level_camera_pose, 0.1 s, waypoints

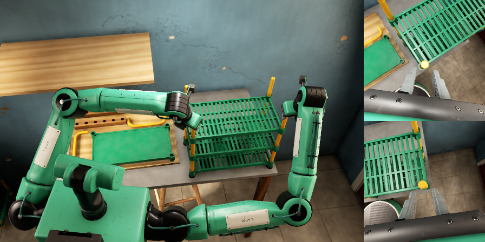R 409 982 891, -5 90 43, 99 0 13, 32. L 32 981 846, 24 89 38, 82 2 -57, 32. Base. Camera 1363, 0 75 66, 100 0 0
R602746473495590543599500513032 L508745462524589538582502443032 B500500500

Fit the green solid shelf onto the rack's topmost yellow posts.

R602745472495590543599500513032 L507745461524589538582502443032
